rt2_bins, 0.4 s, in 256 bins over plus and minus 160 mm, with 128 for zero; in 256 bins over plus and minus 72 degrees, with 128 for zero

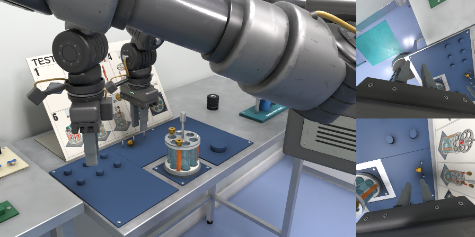R 587 31 55, 4 -1 -100, 99 -14 4, 25. L 451 331 145, 0 0 -100, 67 -74 0, 29. Base. Camera -13 726 492, 51 -76 -42, -83 -56 1

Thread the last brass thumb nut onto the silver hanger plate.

0 139 140 112 128 127 120 191 128 128 128 128 128 128 189 128 128 128
